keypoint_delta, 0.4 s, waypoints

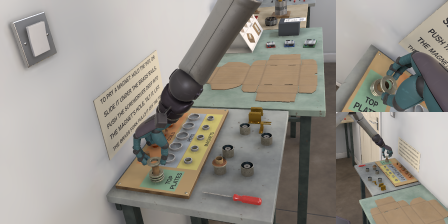R -112 491 724, 1 100 0, -93 1 36, 33, tips 15 22 124, 24 70 125, 6 70 125, -10 43 56, -22 42 51. Base. Camera 554, -7 44 89, 99 15 0

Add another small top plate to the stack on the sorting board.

R500527500487500505514500494t501509499i500495499m500496499r500500500l501500501 B500500500
